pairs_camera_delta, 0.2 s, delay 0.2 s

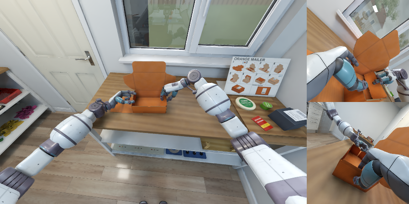R 88 -21 768, -28 64 72, -96 -20 -20, 7, tips 23 39 152, 24 78 154, 9 55 86. L -150 -31 756, 100 7 6, -1 74 -67, 44, tips 31 -12 154, 26 -99 155, 8 -54 91. Base. Head 0 48. Camera 621, 0 -67 -74

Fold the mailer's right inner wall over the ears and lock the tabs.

R: position x=+2 y=+3 z=+7 rotation rx=-0.4 ry=-0.2 rz=+0.2 grip=-6 thumb thumb_x=+0 thumb_y=+10 thumb_z=-2 index index_x=+2 index_y=-13 index_z=-4 middle middle_x=+0 middle_y=+0 middle_z=-1 | L: position x=+0 y=+8 z=+10 rotation rx=-0.8 ry=-0.1 rz=+0.1 grip=+6 thumb thumb_x=-10 thumb_y=+1 thumb_z=-1 index index_x=-4 index_y=-6 index_z=-1 middle middle_x=+0 middle_y=+0 middle_z=-1 | base forward=+0 left=+0 turn_left=+0.0
